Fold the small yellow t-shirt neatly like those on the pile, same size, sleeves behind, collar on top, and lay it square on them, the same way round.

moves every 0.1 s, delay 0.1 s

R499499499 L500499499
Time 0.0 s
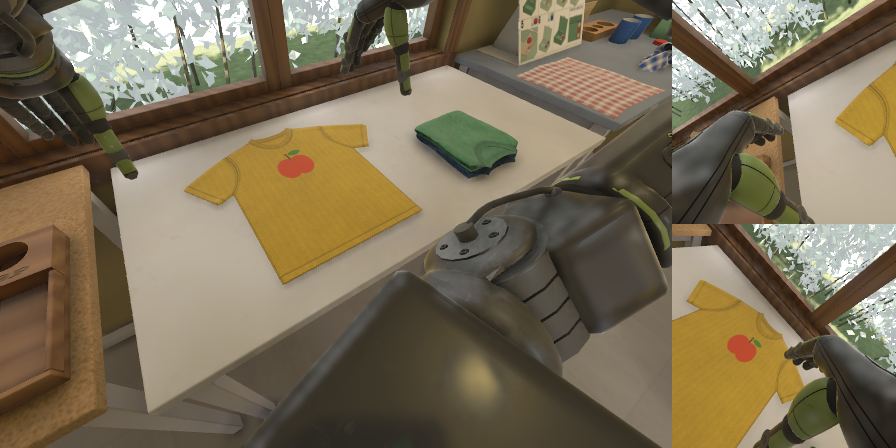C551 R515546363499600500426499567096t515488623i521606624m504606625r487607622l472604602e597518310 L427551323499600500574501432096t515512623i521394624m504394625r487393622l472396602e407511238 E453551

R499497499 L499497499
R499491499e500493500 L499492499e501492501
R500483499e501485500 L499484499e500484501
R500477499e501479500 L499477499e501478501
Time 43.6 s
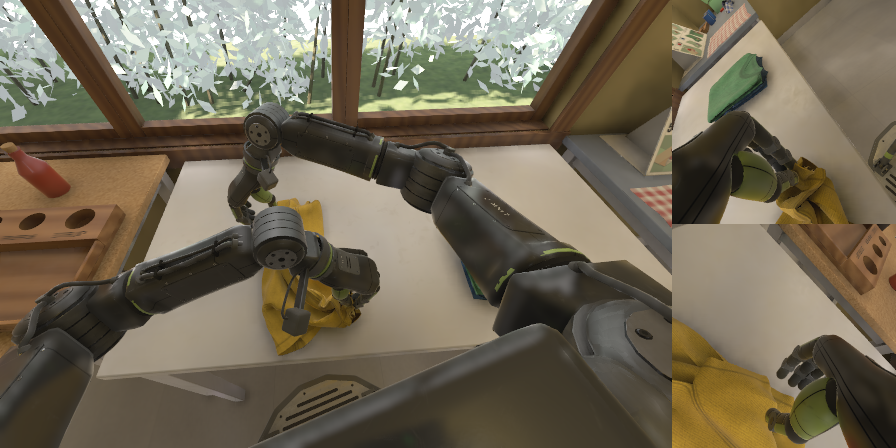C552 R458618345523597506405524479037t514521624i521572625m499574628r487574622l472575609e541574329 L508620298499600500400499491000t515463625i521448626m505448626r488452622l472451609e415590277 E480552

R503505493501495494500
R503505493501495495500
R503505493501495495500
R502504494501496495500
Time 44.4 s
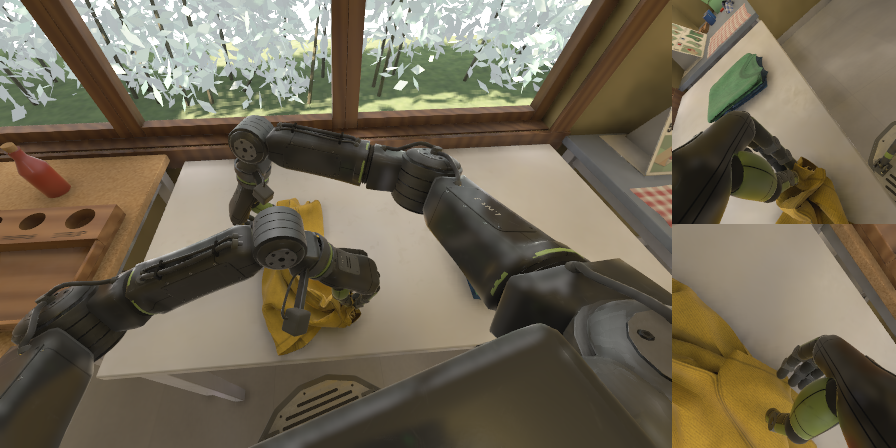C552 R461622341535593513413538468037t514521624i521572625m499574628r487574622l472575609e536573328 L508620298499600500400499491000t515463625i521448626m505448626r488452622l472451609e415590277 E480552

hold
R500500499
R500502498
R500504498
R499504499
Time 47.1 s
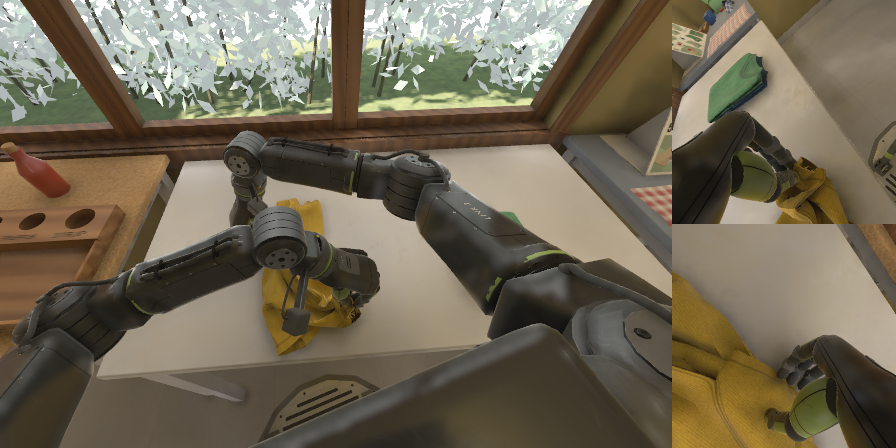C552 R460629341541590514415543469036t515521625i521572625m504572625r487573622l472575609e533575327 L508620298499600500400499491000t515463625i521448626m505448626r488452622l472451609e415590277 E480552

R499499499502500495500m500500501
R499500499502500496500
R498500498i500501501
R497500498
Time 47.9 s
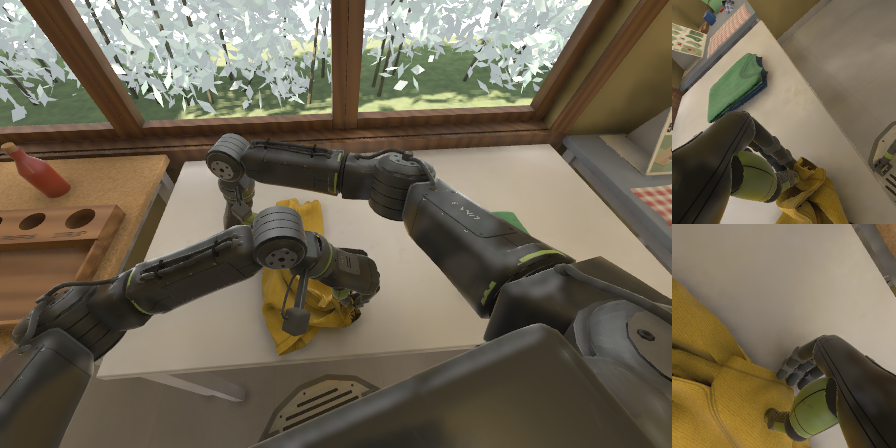C552 R457629340547587517419550471035t515521625i521571626m504571625r487573622l472575609e526574325 L508620298499600500400499491000t515463625i521448626m505448626r488452622l472451609e415590277 E480552

R493500497m500503500
R492500497
R492500496i501504500m501503501
R493500496
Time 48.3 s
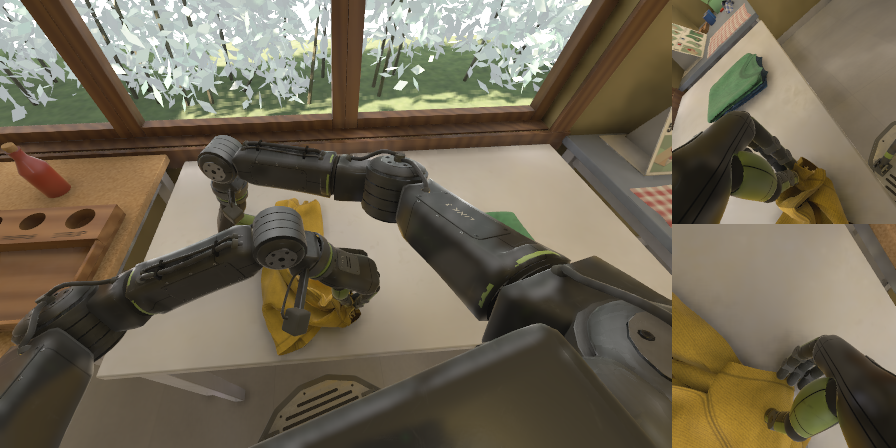C552 R454629339547587517419550471036t515521625i521572625m503572625r487573622l472575609e523573324 L508620298499600500400499491000t515463625i521448626m505448626r488452622l472451609e415590277 E480552

R493500496
R493500496
R493500497i500503501m500503501
R494500497
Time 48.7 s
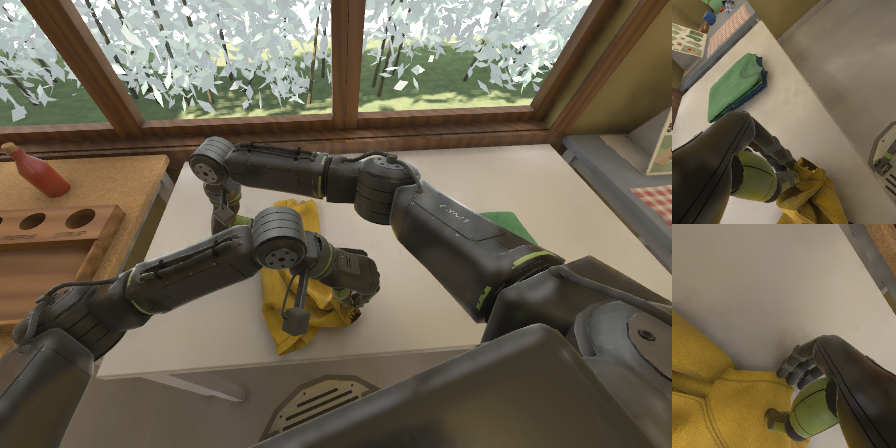C552 R451629338547587517419550471036t515521625i522573625m504572625r487573622l472575609e520573323 L508620298499600500400499491000t515463625i521448626m505448626r488452622l472451609e415590277 E480552

R495500497
R497500498
R498500498i499504501
hold
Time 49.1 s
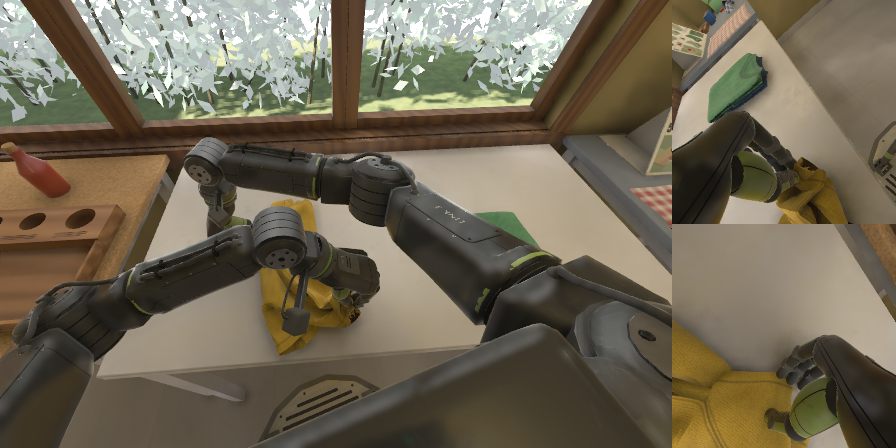C552 R449629337547587517419550471036t515521625i521572625m504572625r487573622l472575609e518573322 L508620298499600500400499491000t515463625i521448626m505448626r488452622l472451609e415590277 E480552

hold
hold
Ri500504500m499503501
hold
hold
Rm500502501
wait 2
R500501499499500502500
R501502500498500504500i501503500
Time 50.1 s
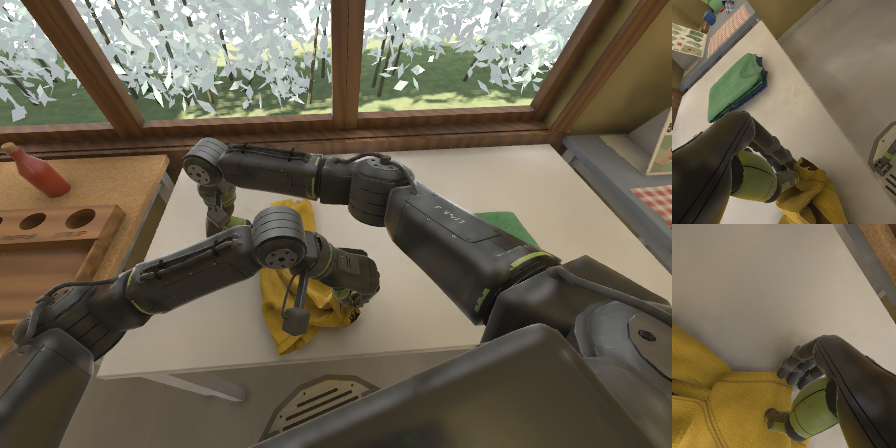C552 R449629337547587517418550471037t515521625i521573625m504573626r487573622l472575609e518573322 L508620298499600500400499491000t515463625i521448626m505448626r488452622l472451609e415590277 E480552

R501502500498500506500
R501502499498500508500
R502502499497500509500
R502502500497500509500
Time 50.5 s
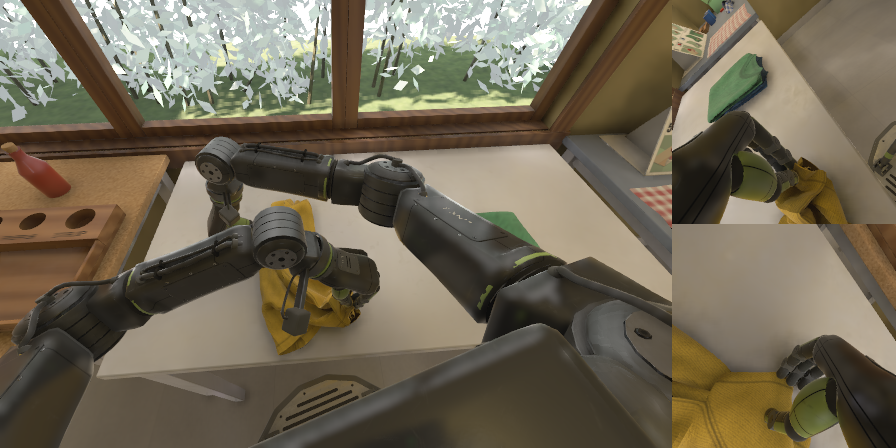C552 R449629337538592514414540469036t515521625i521573625m504572625r487573622l472575609e522575323 L508620298499600500400499491000t515463625i521448626m505448626r488452622l472451609e415590277 E480552

R502502500497500509500i500503501
R501503499496500509500m500504501
R501503499496500510500
R502503499497500510500i499503501
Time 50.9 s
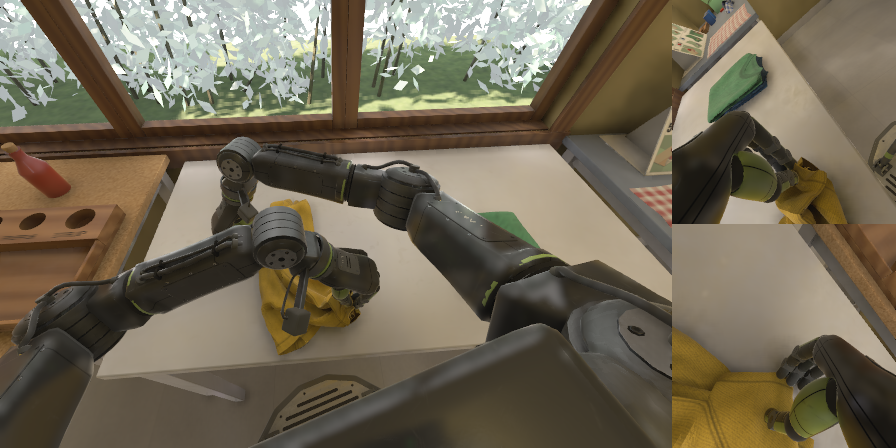C552 R449630337525597509409526467036t515521625i521572625m504572625r487573622l472575609e529579324 L508620298499600500400499491000t515463625i521448626m505448626r488452622l472451609e415590277 E480552

R502503499497500509500
R501503500497500508500m500504501
R501503499497500507500i500503500m500504500
R501503499498500506500
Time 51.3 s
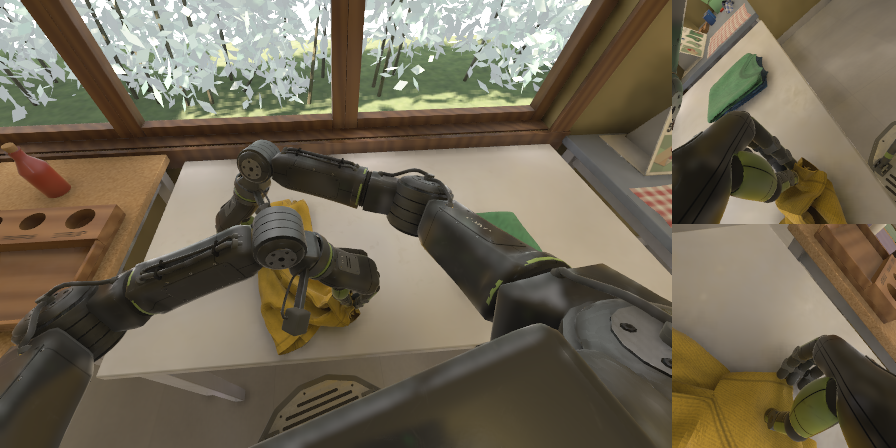C552 R449630337511599504407512466037t515521625i521573626m504573625r487573622l472575609e535583324 L508620298499600500400499491000t515463625i521448626m505448626r488452622l472451609e415590277 E480552

R500502499498500505500
R500502499498500505500
R501502499499500504500i500501500
R501502499499500503500m500501501
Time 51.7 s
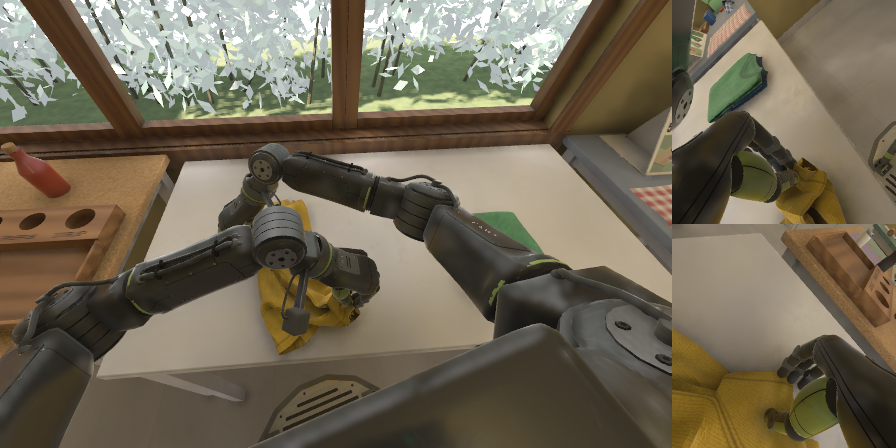C552 R448631337503600501406504466038t515521625i521574626m504574625r487573622l472575609e539586323 L508620298499600500400499491000t515463625i521448626m505448626r488452622l472451609e415590277 E480552

Ri501500500
Ri501499500m500500501
Rm500499501
Ri500499500
hold
Rt499500499m501499500
R501503499
hold
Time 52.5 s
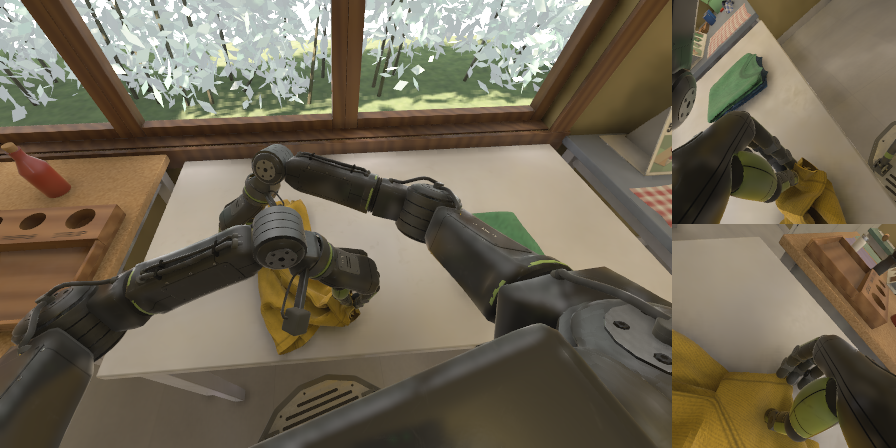C552 R448631337501600501406502466037t515521624i521573626m504574626r487573622l472575609e540587323 L508620298499600500400499491000t515463625i521448626m505448626r488452622l472451609e415590277 E480552

hold
Rt500501500i499499500
Rt500504501i500494500m499495500r500495500l500495500
R501502500500500500500
R501502500500500501500i500494500m499495500r500495500l501495500
Rt500505500i500494500m500495500r500495500l501495500
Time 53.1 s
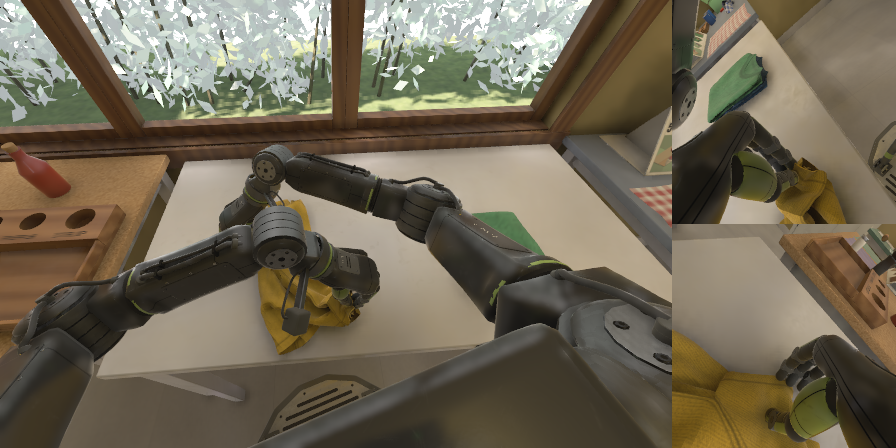C552 R448631337501600501406501466032t515522625i521568626m504569625r487569622l472572609e540587323 L508620298499600500400499491000t515463625i521448626m505448626r488452622l472451609e415590277 E480552

R501503499499500501500t500506500i500494500m500495500r500495500l500495500
Rt500506500i500494500m500495500r500495500l500495500
R500502499t500502500i500494500m500495500r500495500l500495500
R500502499500500501500i500494500m500495500r500495500l500495500
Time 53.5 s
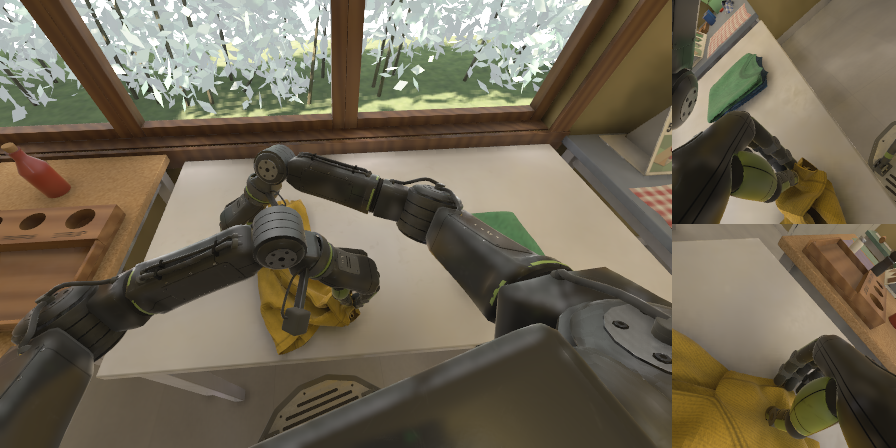C552 R448631337500600500406500466024t515524625i521562626m504564625r487564622l472566609e540587323 L508620298499600500400499491000t515463625i521448626m505448626r488452622l472451609e415590277 E480552

Rt500501499i500494500m500495500r500495500l500495500
Ri500493500m500494500r500494500l500495500
R501503499499500501500i500493500m500494500r500494500l500495500
Ri500492498m500494500r500494500l500495500
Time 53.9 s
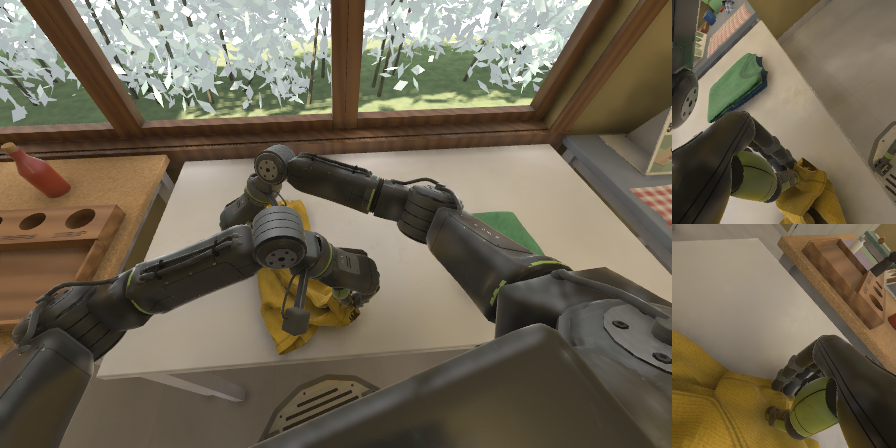C552 R448631337500600500406500466017t515523625i521555626m504557626r487557622l472560609e541588323 L508620298499600500400499491000t515463625i521448626m505448626r488452622l472451609e415590277 E480552

R500502499m500494500r500494500l500494500
Rm500494499r500494500l500494500
Rt500505500i499500500m500499499l501494500
Rt501514498i499497499m500498499
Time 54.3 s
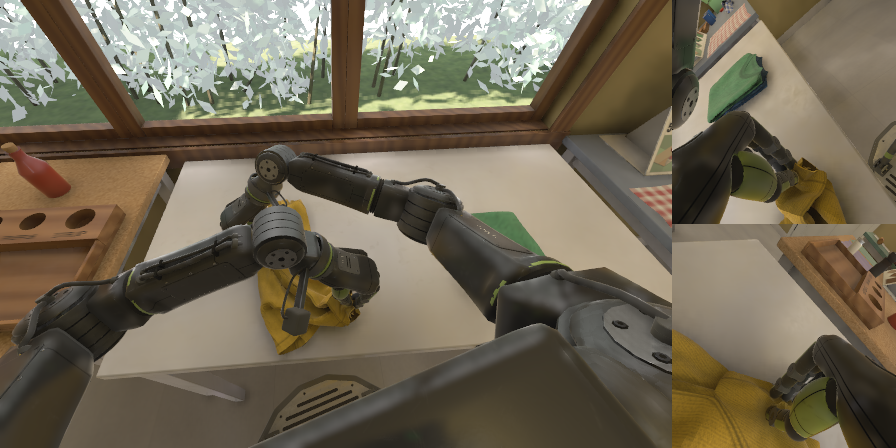C552 R448631337499600500406499466008t515524624i521544624m504550626r487550622l472553609e541588323 L508620298499600500400499491000t515463625i521448626m505448626r488452622l472451609e415590277 E480552

Rt501522495i499494497m501496498
Rt502522493i499492496
R500502498m501496498
Rr500499500
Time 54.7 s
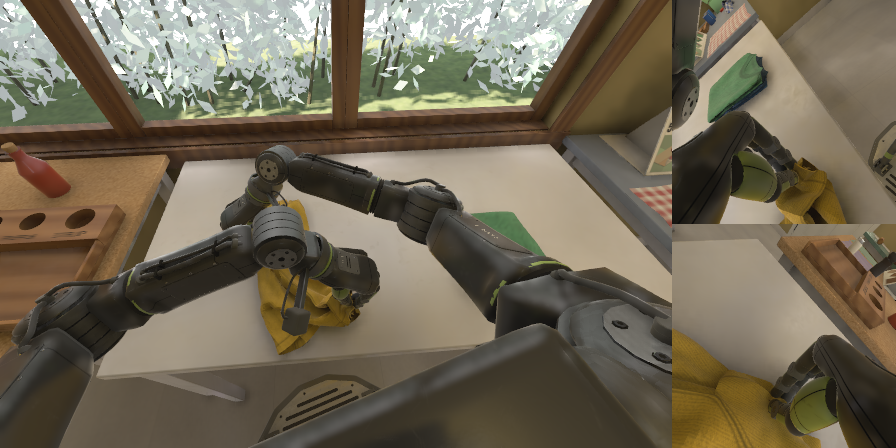C552 R448631337499600500406499466000t515532624i519545624m505547624r487548622l473549609e541588323 L508620298499600500400499491000t515463625i521448626m505448626r488452622l472451609e415590277 E480552

Rm500497499
hold
R501502499t503518495
hold
Rm500497498
Rt503518494m500496498
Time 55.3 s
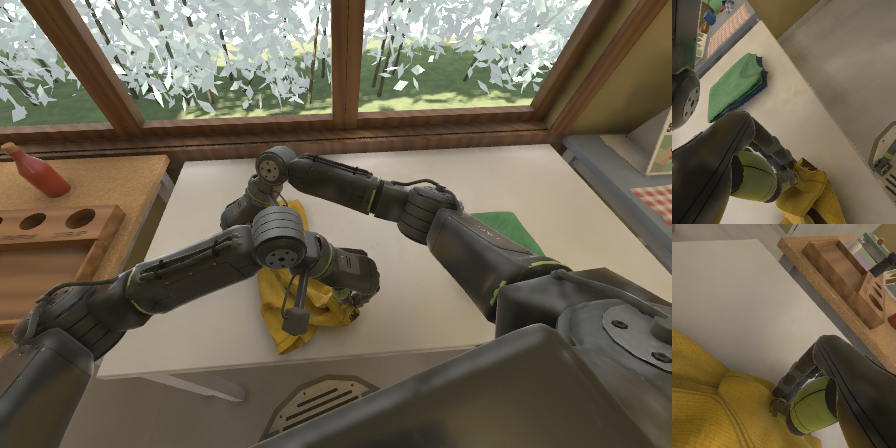C552 R448631337499600500406499466000t514533624i517546624m504546624r487547622l473549609e541588323 L508620298499600500400499491000t515463625i521448626m505448626r488452622l472451609e415590277 E480552

hold
R500499499
R500498500
R500496500
R500492500
R500490500
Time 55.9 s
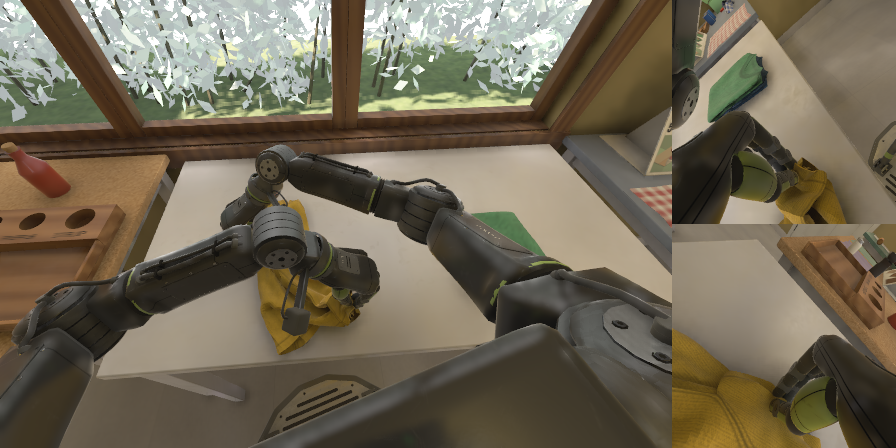C552 R449630337499600499406499466000t514533624i517547624m504546624r487547622l473549609e541588323 L508620298499600500400499491000t515463625i521448626m505448626r488452622l472451609e415590277 E480552

R500489500
R500488500
R500487501
R500488501
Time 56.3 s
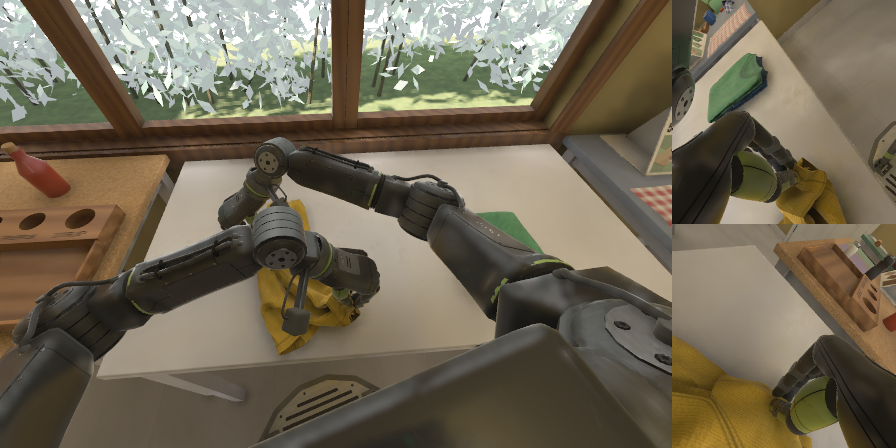C552 R449626337499600499406499466000t514533624i517547624m504546624r487547622l473549609e541586324 L508620298499600500400499491000t515463625i521448626m505448626r488452622l472451609e415590277 E480552

R500490500
R500491500
R500491500
R500493499
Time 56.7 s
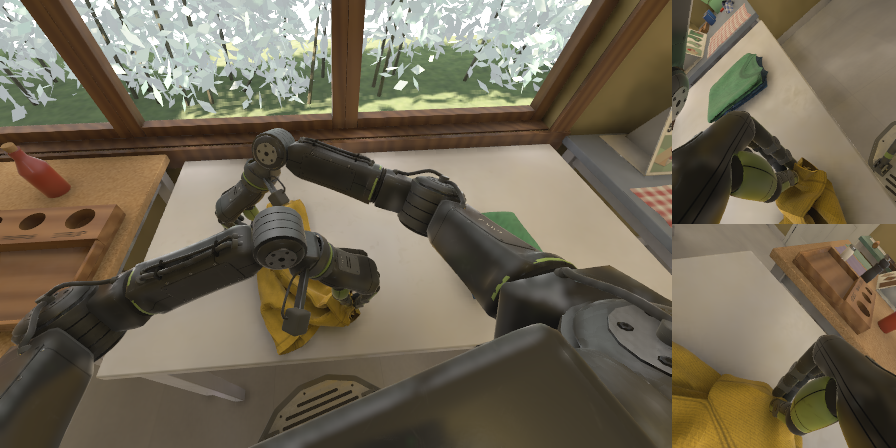C552 R449622338499600499406499466000t514533624i517547624m504546624r487547622l473549609e541584325 L508620298499600500400499491000t515463625i521448626m505448626r488452622l472451609e415590277 E480552

hold
R500499499
hold
hold
R500493501501501501500 L496496499
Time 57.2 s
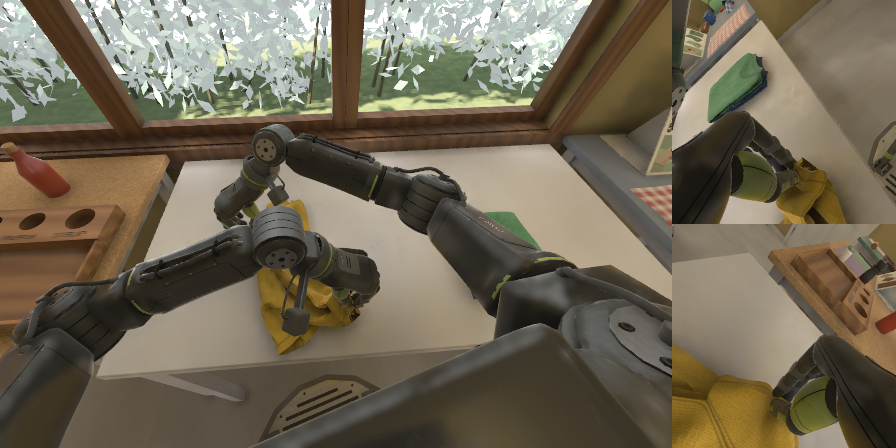C552 R449621338499600499406499466000t514533624i517547624m504546624r487547622l473549609e541584325 L508620298499600500400499491000t515463625i521448626m505448626r488452622l472451609e415590277 E480552

R500487503 L492492499
R501483505502501501500 L490490498
R501481505502501502500 L488489498
R501479506502502502500 L487488498
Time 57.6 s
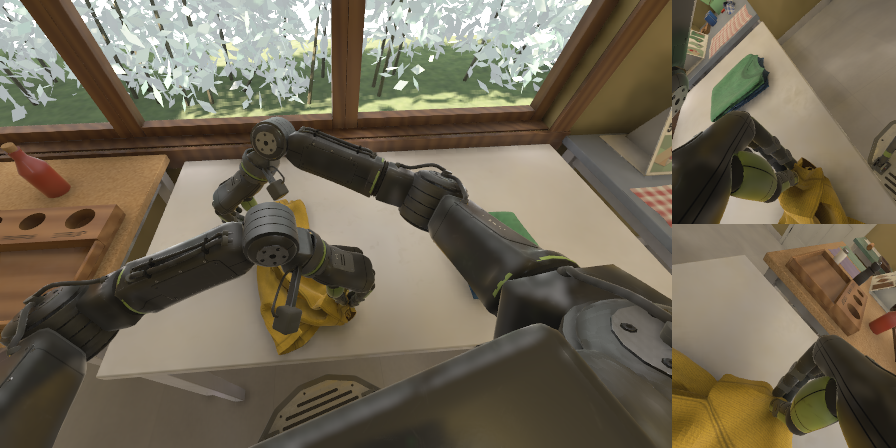C552 R449616339498600501406498467000t514533624i517547624m504546624r487547622l473549609e541582326 L506617298499600500400499491000t515463625i521448626m505448626r488452622l472451609e413589276 E480552

R501477507502502502500 L486487498
R502475508502502502500 L484486499
R502474508502502502500 L484485499
R501473508502502502500 L483484498
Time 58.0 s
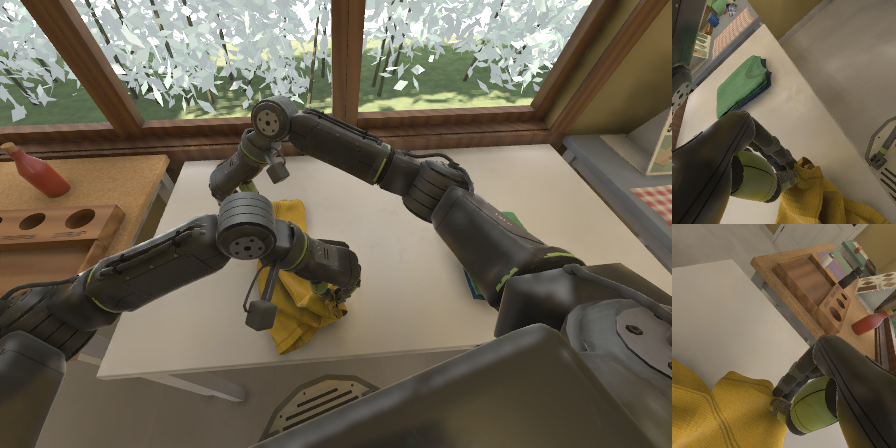C552 R449606343494600504405496470000t514533624i517547624m504546624r487547622l473549609e543578327 L499612297499600500400499491000t515463625i521448626m505448626r488452622l472451609e408586275 E480552

R501472508503502503500 L482483498
R501471508503502503500 L482483498
R502470509503502502500 L482483498
R502470509502502502500e501484504 L481483498
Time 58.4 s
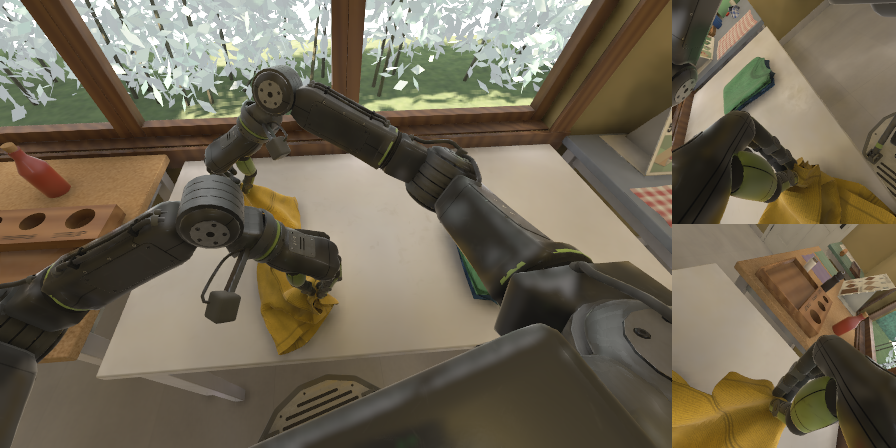C552 R450595347490599508404493472000t514533624i517547624m504546624r487547622l473549609e543573329 L491605297499600500400499491000t515463625i521448626m505448626r488452622l472451609e402582273 E480552

R502470509502502503500e501484504 L481483499
R502471509503503503500e501484504 L482483498500501500500
R502471509503503502500 L483483498
R502472508502502502500 L483484498500500500500
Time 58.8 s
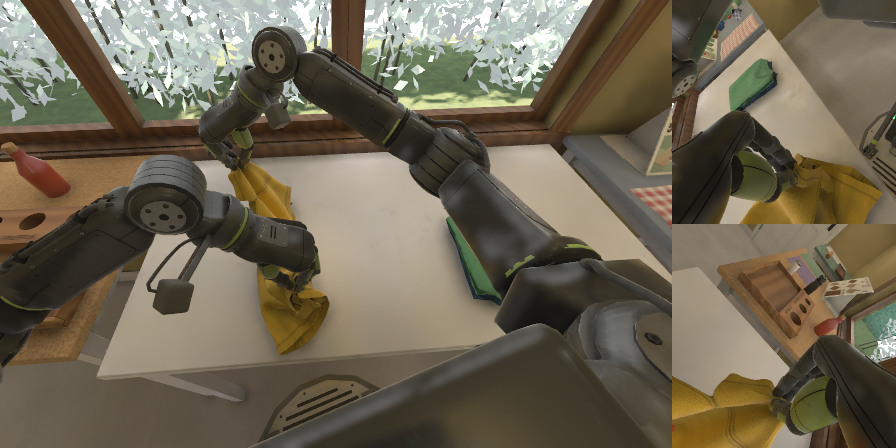C552 R450582352487598512404490475000t514533624i517547624m504546624r487547622l473549609e544566331 L483598296499600500400499492000t515463625i521448626m505448626r488452622l472451609e396577270 E480552

R501473508502501503500 L483485498
R501475507503502503500 L485486499
R502477507502502502500 L486486499
R502479506502502502500 L487488499500500500500
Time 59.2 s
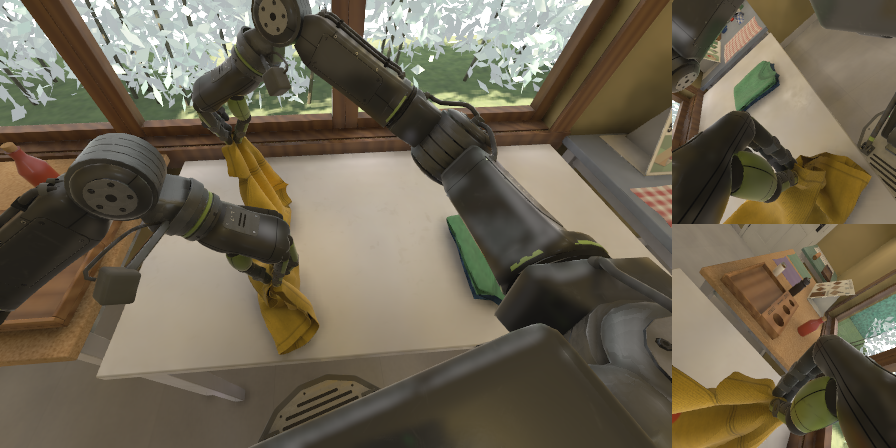C552 R451570356484597516403488478000t514533624i517547624m504546624r487547622l473549609e543560332 L476591296500600500400500492000t515463625i521448626m505448626r488452622l472451609e391574266 E480552

R502481505 L489489499
R502483505502501501500 L490490499
R501485504502501501500 L492491498
R501491502501501501500 L495495499
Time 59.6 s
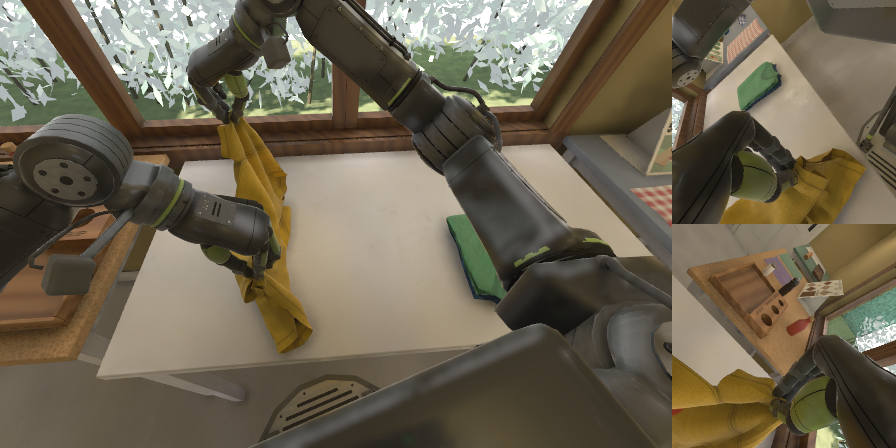C552 R451562359482597519403486480000t514533624i517547624m504546624r487547622l473549609e543556332 L470586296500600500400500492000t515463625i521448626m505448626r488452622l472451609e388571264 E480552

hold
R501499499 L501499499
hold
hold
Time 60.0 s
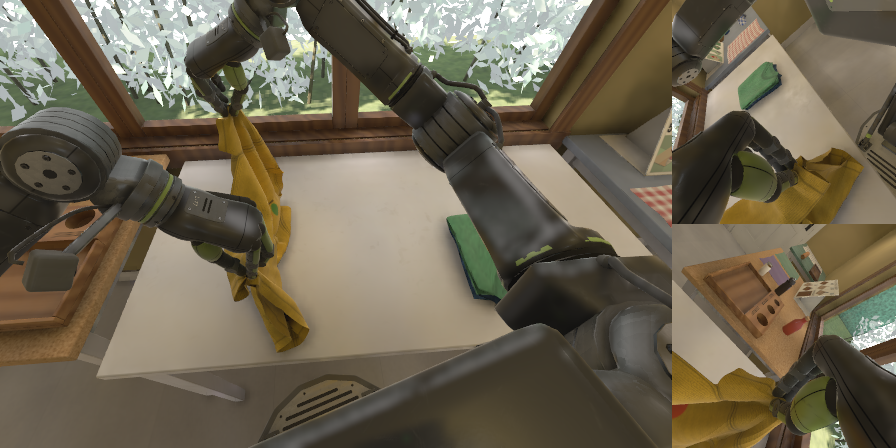C552 R451560359481596520403485480000t514533624i517547624m504546624r487547622l473549609e543555332 L469585296500600500400500492000t515463625i521448626m505448626r488452622l472451609e387571263 E480552

hold
hold
hold
hold
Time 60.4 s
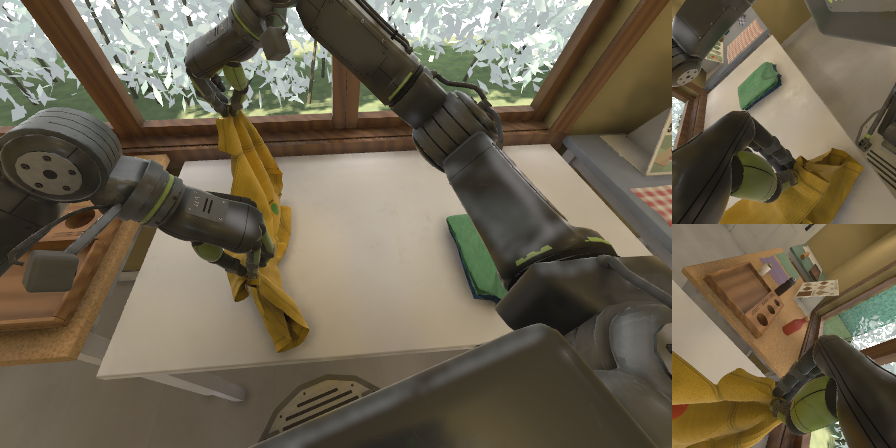C552 R451560359481596520403485480000t514533624i517547624m504546624r487547622l473549609e543555332 L469585296500600500400500492000t515463625i521448626m505448626r488452622l472451609e387571263 E480552

hold
hold
hold
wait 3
R500494500501500501500 L500495499
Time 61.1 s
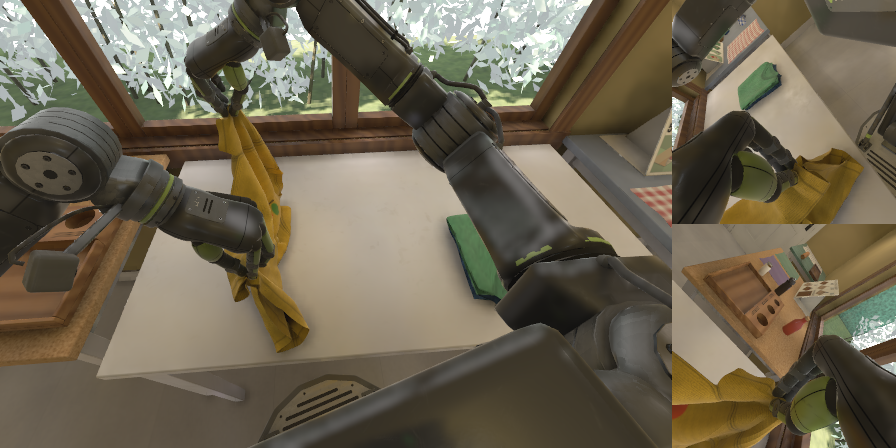C552 R451560359481596520403485480000t514533624i517547624m504546624r487547622l473549609e543555332 L469585296500600500400500492000t515463625i521448626m505448626r488452622l472451609e387571263 E480552

R500489501501501502500 L498490499
R500485501501501502500 L496488499
R500483501501501502500 L496487499
R499482502502501502500 L495485499
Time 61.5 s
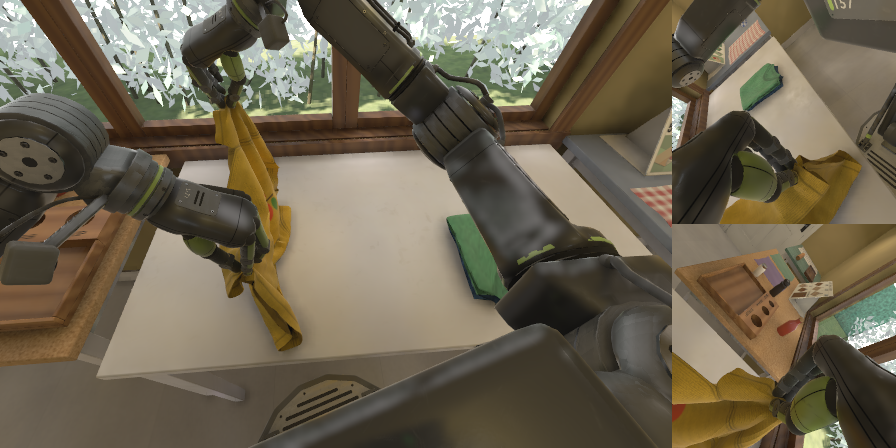C552 R451556360479596521403483481000t514533624i517547624m504546624r487547622l473549609e542553332 L468581296500600500400500492000t515463625i521448626m505448626r488452622l472451609e387569264 E480552

R499481502502502502500 L495483500
R499479502502502503500 L494482499
R499477503503501504500 L494481499
R499477503503502503500 L494480499
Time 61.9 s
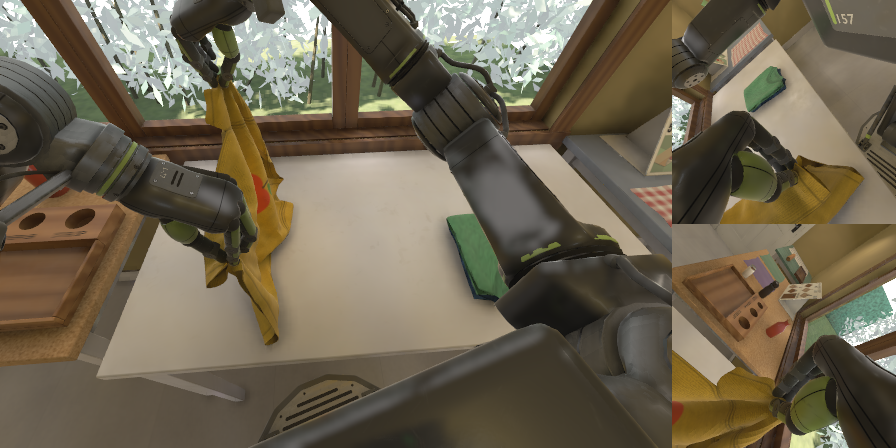C552 R450547362476594524404480483000t514533624i517547624m504546624r487547622l473549609e541549332 L465574296500600500400500492000t515463625i521448626m505448626r488452622l472451609e386565264 E480552

R499476503502502503500 L494480499
R500475503502502504500 L493479499
R499474503503502504500 L493478499
R499475503503502503500 L493478499
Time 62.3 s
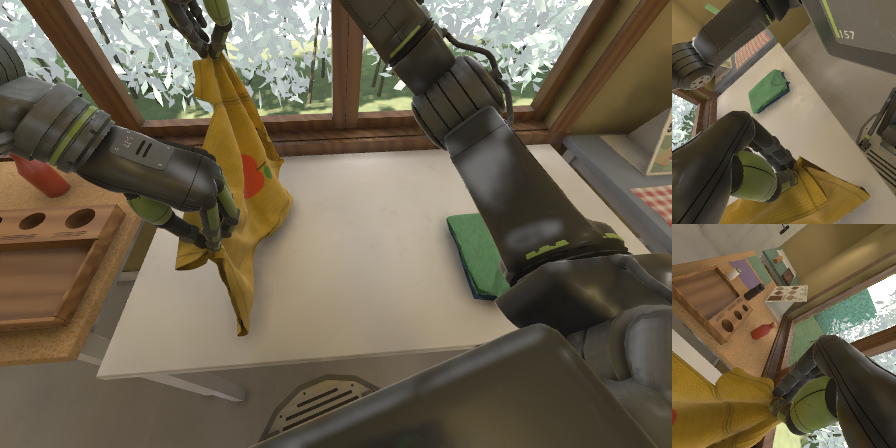C552 R449537364472592528404475485000t514533624i517547624m504546624r487547622l473549609e540544332 L462565296500600500400500492000t515463625i521448626m505448626r488452622l472451609e386560265 E480552

R499475503503502503500 L493479499
R500475503503502504500e499485498 L493479499
R500475503502502504500 L493479499
R500477503502502503500 L494480499
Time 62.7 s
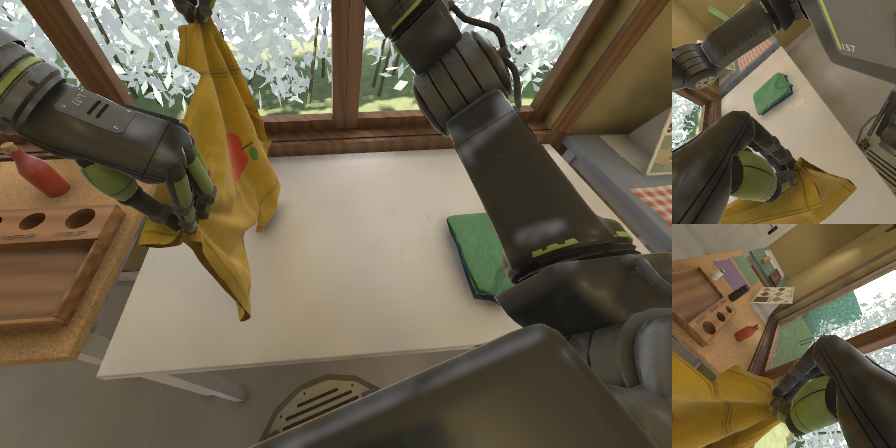C552 R448526366468589533405471487000t514533624i517547624m504545624r487547622l473549609e538538331 L458556296500600500400500492000t515463625i521448626m505448626r488452622l472451609e386555265 E480552

R499478502503502503500 L495481499
R499478502503502503500 L495482499
R500480503502501503500 L495483499
R500482502502501503500 L495484499
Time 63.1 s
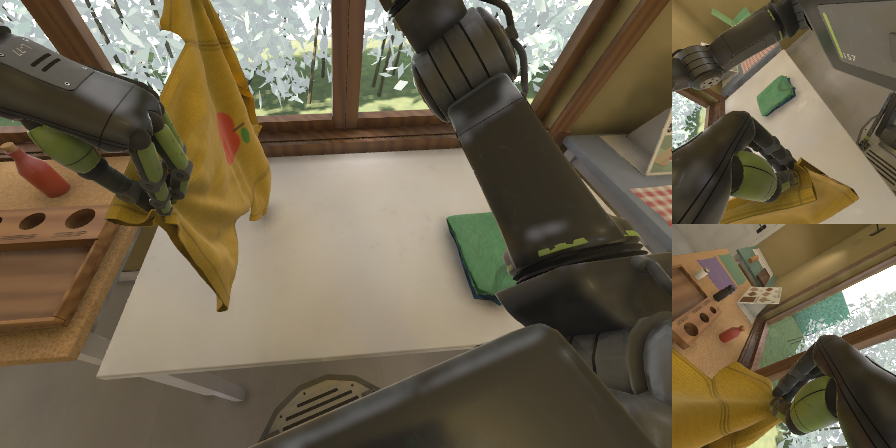C552 R447517367465586537406467488000t514533624i517547624m504545624r487547622l473549609e537532329 L455548296500600500400500492000t515463625i521448626m505448626r488452622l472451609e386550266 E480552

R500484502502501502500 L496485499e500488499
R500485501501501502500 L497488499
R500487500501501502500 L497490499
R500491500 L499493499
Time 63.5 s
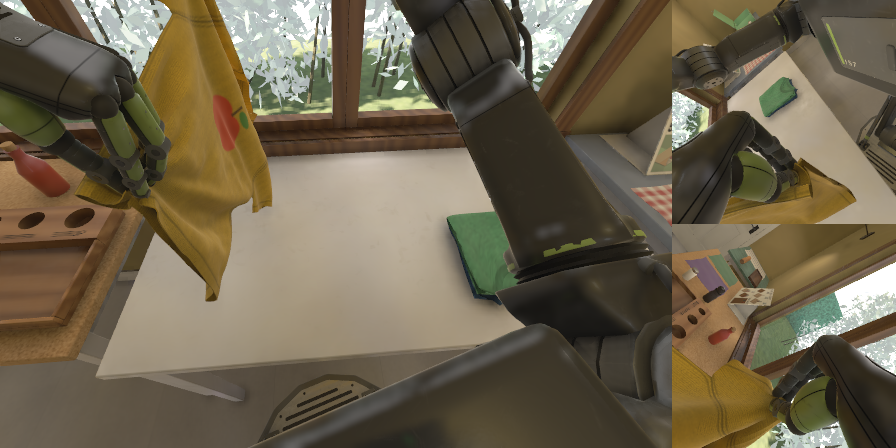C552 R447510369463585539407465489000t515533624i517547624m504545624r487547622l473549609e535528328 L453542296500600500400500492000t515463625i521448626m505448626r488452622l472451609e386545265 E480552

hold
hold
hold
hold
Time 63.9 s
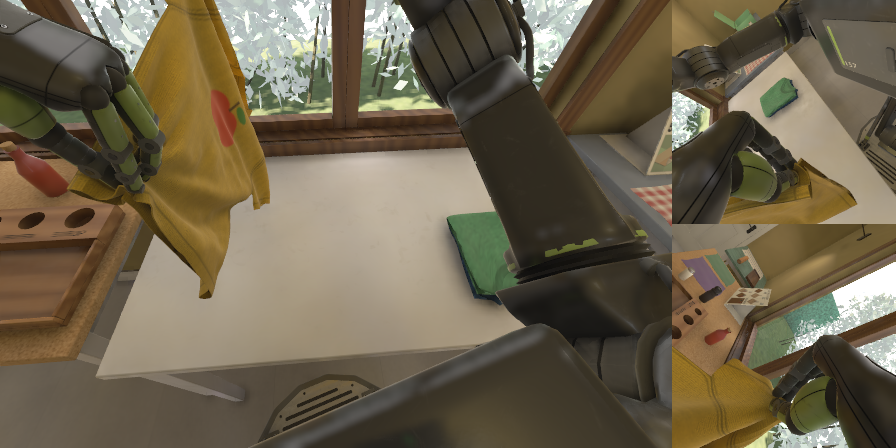C552 R447509369463584539407464489000t515533624i517547624m504545624r487547622l473549609e534527327 L453541296500600500400500492000t515463625i521448626m505448626r488452622l472451609e386544265 E480552

hold
R502499499
R503499499
hold
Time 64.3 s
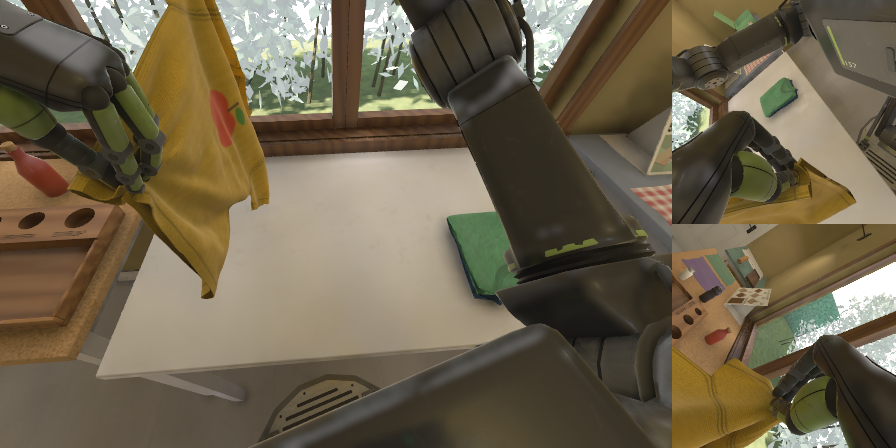C552 R447509369463584539407464489000t515533624i517547624m504545624r487547622l473549609e534527327 L453541296500600500400500492000t515463625i521448626m505448626r488452622l472451609e386544266 E480552

hold
hold
hold
R502500499 L501500499
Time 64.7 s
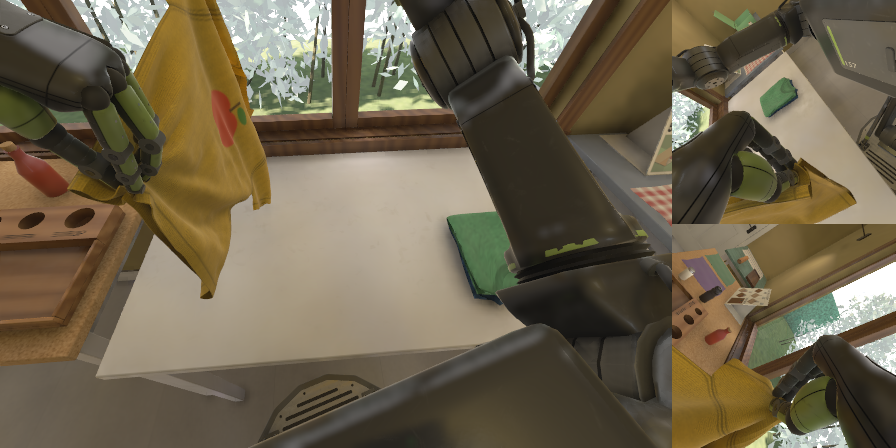C552 R447509369463584539407464489000t515533624i517547624m504545624r487547622l473549609e534527328 L453541296500600500400500492000t515463625i521448626m505448626r488452622l472451609e386544266 E480552

R504505499 L504505499
R507511499500500498500 L507511500
R508514500 L509514500
R509513500500500498500 L509514500
